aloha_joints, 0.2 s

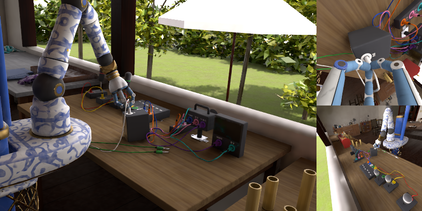R joints -17 20 6 125 -49 46 129, 447 21 917, 20 -47 -86, 32 -80 51, 2, tips 0 -6 129, 7 6 135, -11 5 135. Torso joints 514. Base. Camera -416 -1059 1376, 67 68 -31, 72 -69 5
[-0.300, 0.352, 0.104, 2.184, -0.850, 0.805, 2.249, 0.01, 0.000, -0.006, 0.129, 0.007, 0.006, 0.135, -0.011, 0.005, 0.135, 0.514, 0.000, 0.000, 0.000]

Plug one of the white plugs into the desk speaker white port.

[-0.306, 0.362, 0.106, 2.183, -0.851, 0.801, 2.257, 0.00, 0.000, -0.004, 0.128, -0.008, -0.005, 0.123, 0.006, -0.003, 0.123, 0.514, 0.000, 0.000, 0.000]
